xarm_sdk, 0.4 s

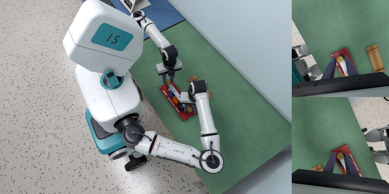R 387 -188 81, 0 0 -100, -85 53 0, 34. L 373 31 81, 0 0 -100, 98 -20 0, 35. Base. Camera 55 -450 1056, 14 41 -90, 89 -45 -7
right.set_servo_cartesian([387.1, -187.9, 80.9, 179.9, 0.1, -121.7])
right.set_gripper_position(225)
left.set_servo_cartesian([372.6, 31.3, 81.5, -179.8, 0.1, 78.7])
left.set_gripper_position(230)
base.move(0.0, 0.0, 0.0)

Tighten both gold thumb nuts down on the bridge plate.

right.set_servo_cartesian([387.1, -187.9, 80.9, 179.9, 0.1, -121.8])
right.set_gripper_position(0)
left.set_servo_cartesian([372.5, 31.2, 81.4, -179.6, 0.0, 78.6])
left.set_gripper_position(0)
